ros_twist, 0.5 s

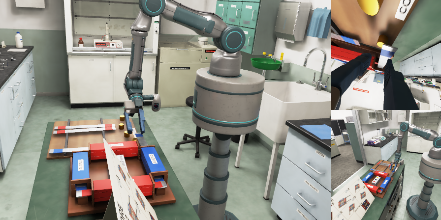R 386 332 958, -31 73 -60, -92 -38 1, 37. Base. Camera 172 1477 1492, 9 -93 -35, -99 -12 6

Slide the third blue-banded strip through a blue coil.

twist: {linear: {x: 0.053, y: -0.083, z: -0.023}, angular: {x: 0.07, y: 0.03, z: 0.00}}
gripper: {position: 0.037}
cmd_vel: {linear: {x: 0.000, y: 0.000}, angular: {z: 0.000}}
